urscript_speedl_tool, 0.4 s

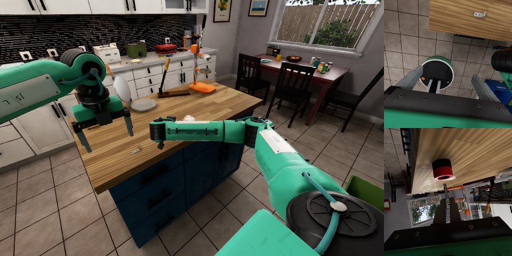R -71 465 696, 28 40 87, -95 -2 31, 8. L -243 311 375, 0 100 0, 79 0 61, 110. Camera 560, 0 58 81, 100 0 0

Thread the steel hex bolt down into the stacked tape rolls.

speedl(in_tool([-0.003, -0.001, 0.003, 0.00, 0.00, 0.00]), a=5) # right
rq_move(254) # right
speedl(in_tool([0.000, 0.000, 0.000, 0.00, 0.00, 0.00]), a=5) # left
rq_move(0) # left
